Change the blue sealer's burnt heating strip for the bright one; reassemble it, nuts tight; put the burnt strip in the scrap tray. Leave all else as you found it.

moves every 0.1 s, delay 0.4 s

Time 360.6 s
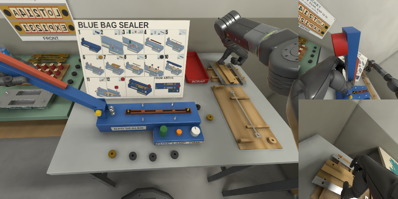C551 R600596388501600500600499504029t516516607i516577608m506544574r490540566l479539560e581541307 L428551311598517506506500400016t515475624i515434626m506455562r490457555l478459551e366551207 E496540

R483496445499519500500t501504500i501495500
R478500443499520500500t500506500
R476500445499520500500t500498499i500496499r500500499
R472500447499519500500t500497500i500499500r500500499
R468499449499519500500t500502500r501500500e506490492
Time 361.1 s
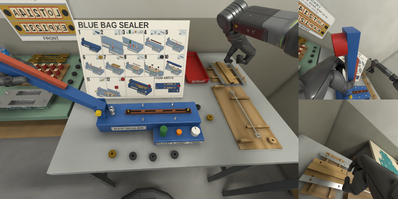C550 R595587371502600501598498482007t517530606i518560608m506544574r490540566l479539560e594528299 L428550311598517506506500400016t515475624i515434626m506455562r490457555l478459551e366551207 E496540

R463500451498520500500t500503500r500500501e499489496
R460500454498520500500t500504500e491483498
R456500458498520500500t500502498i500496498r500500499l500500499e485486503
R453500463499520500500t500500501i499500500r500500499l500499500e483491506
R449500467499520501500t500501499i500498499l500500499e481496509
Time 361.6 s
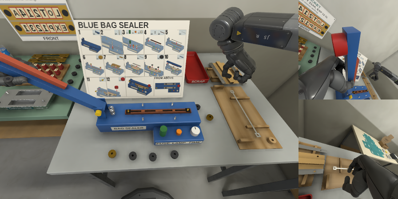C550 R583587347503600500588497453004t517531606i519558608m506544574r490540566l479539560e600525294 L428551311598517506506500400016t515475624i515434626m506455562r490457555l478459551e366551208 E496540

R447500471499520501500t500501501i500502501l500500501e477497511
R445500476498519501500e473498512
R443500481498519501500
R442500485499520501500
R441499489499520501500
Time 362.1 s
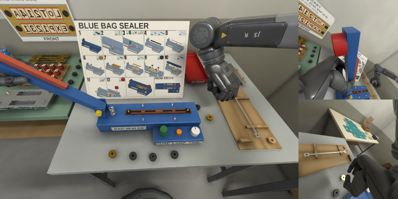C550 R558587324504600498564496423000t518535606i519556607m506544574r490540566l479539559e591518297 L428551311598517506506500400016t515475624i515434626m506455562r490457555l478459551e366551208 E496540

R441500492499520501500l500500499
R443501495499520501500
R453502498499520501500
R465505499499519501500r500500501
R481508499500514501500
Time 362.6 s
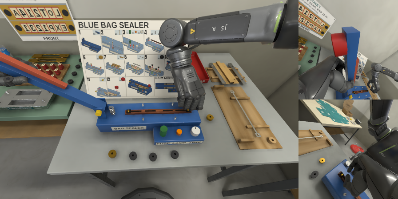C550 R528587316503600495535494406000t518536607i519558608m506544574r490540566l479539560e575519303 L428551311598517506506500400016t515475624i515434626m506455562r490457555l478459551e366551208 E496540

R493508499
R500505499
hold
R501500499500500501500
hold
